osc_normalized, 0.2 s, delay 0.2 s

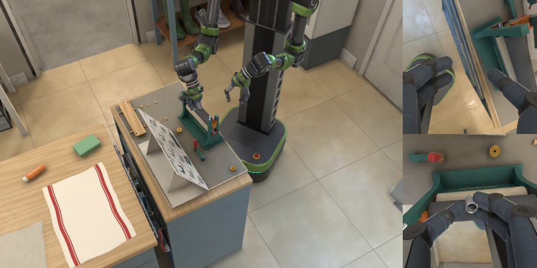R 598 -61 1084, 0 -1 -100, -41 -91 1, 9, tips 0 -14 145, 12 12 147, -12 11 146. L 473 92 1111, 27 -8 -96, 55 -81 22, 44, tips 0 31 146, 12 -30 147, -12 -30 146. Base. Camera 1703 660 2571, -52 -33 -79, -51 86 -2

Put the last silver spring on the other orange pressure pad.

[0.016, 0.211, 0.082, 0.000, 0.000, 0.000, 1.00, 0.000, 0.000, 0.000, 0.000, 0.000, 0.000, 0.000, 0.000, 0.000, 0.000, 0.002, 0.000, 0.000, 0.000, 0.000, 0.29, 0.000, 0.000, 0.000, 0.000, 0.000, 0.000, 0.000, 0.000, 0.000, 0.000, 0.000, 0.000]
